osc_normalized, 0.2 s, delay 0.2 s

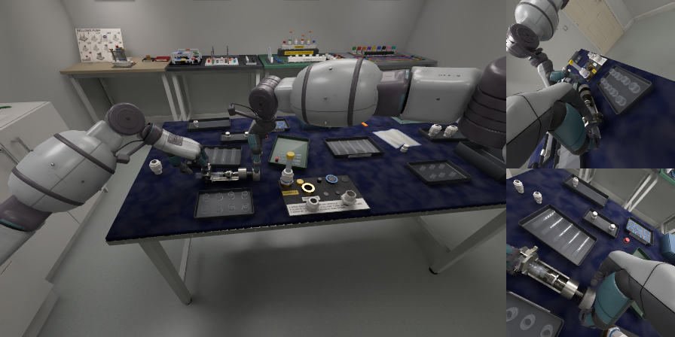R 798 -24 62, -41 2 -91, 91 4 -41, 36, tips 22 19 153, 21 97 155, 9 54 91. L 771 181 63, 26 -10 -96, -1 99 -11, 17, tips 21 -32 153, 24 -84 156, 9 -55 93. Base. Head -1 40. Camera 256 -2 504, 76 -2 -65, -2 -100 0

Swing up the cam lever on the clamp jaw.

[0.032, 0.161, 0.056, 0.141, -0.130, 0.093, 0.41, 0.000, 0.000, 0.000, 0.000, 0.000, 0.000, 0.000, 0.000, 0.000, 0.011, -0.002, 0.042, -0.004, 0.062, 0.017, 0.73, 0.000, 0.000, 0.000, -0.010, -0.023, 0.003, 0.000, 0.000, 0.000, 0.000, 0.000, 0.000, 0.000, 0.000]
